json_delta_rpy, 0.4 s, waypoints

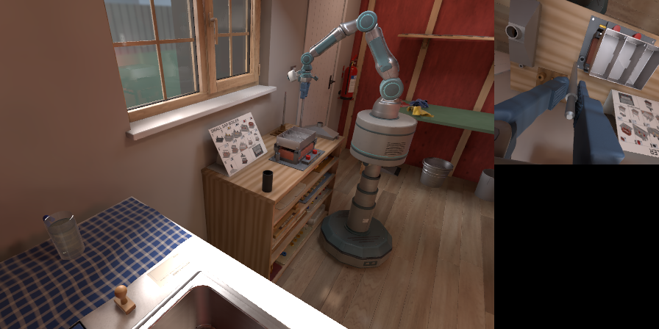R 277 465 357, 1 1 -100, -75 66 -1, 15. Base. Camera -1513 1006 822, 87 -8 -48, -8 -100 1

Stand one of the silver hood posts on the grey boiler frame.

{"arm": {"position": {"x": -26.9, "y": 1.8, "z": -23.4}, "rotation": {"roll": -0.2, "pitch": 0.5, "yaw": 0.0}, "grip": 0.00}, "base": {"forward": 0.2, "left": -0.2, "turn_left": 0.0}}
